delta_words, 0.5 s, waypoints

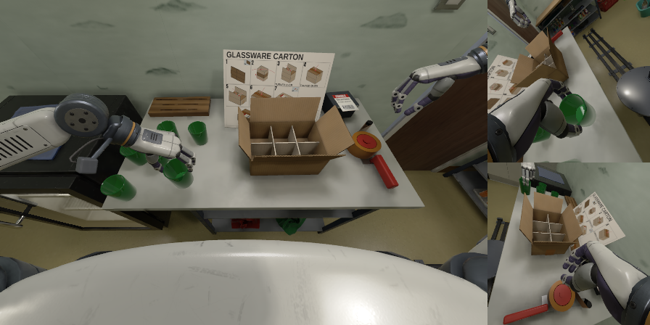R 458 308 378, -12 97 -21, -86 0 51, 10, tips 15 34 124, 21 59 125, 4 59 125, -12 60 122, -28 62 109. L -197 406 243, 0 100 0, -99 0 -14, 64, tips 15 -7 125, 24 -86 125, 7 -85 125, -10 -40 60, -21 -40 54. Base. Head 0 57. Camera 555, 0 84 54, 100 0 0

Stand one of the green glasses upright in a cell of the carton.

R right 0 open 1t500500500i500500500m500500500r500500500l500500500 L right 59 up 95 away 25 ccw 14 close 15t501478498i499511499m500511498r500499497l500498497 B500500500 E500500
